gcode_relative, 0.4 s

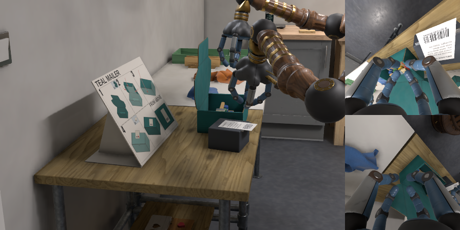R 760 -409 195, 12 27 -96, 7 96 28, 35, tips 0 -27 179, 28 0 179, 2 28 179, -27 -2 179. L 673 -45 138, 19 -40 -90, -7 91 -42, 25, tips 0 24 177, 21 0 176, 0 -21 176, -21 0 176. Base. Camera 556 1637 600, 21 -93 -29, -98 -22 -2

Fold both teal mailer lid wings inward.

T1 G91 G1 X38.6 Y0.0 Z39.4 A4.8 B-6.9 C19.0 S33.1
T1 M100 (thumb) 0.0 1.1 0.0
T1 M100 (index) -0.9 -0.1 0.3
T1 M100 (middle) -0.8 -1.0 0.0
T1 M100 (ring) 1.0 0.7 0.1
T2 G91 G1 X74.8 Y37.3 Z56.2 A-7.9 B-10.8 C-17.8 S31.7
T2 M100 (thumb) 0.0 2.5 2.9
T2 M100 (index) 4.4 0.0 2.6
T2 M100 (middle) 0.0 -4.0 2.6
T2 M100 (ring) -4.5 0.0 2.6
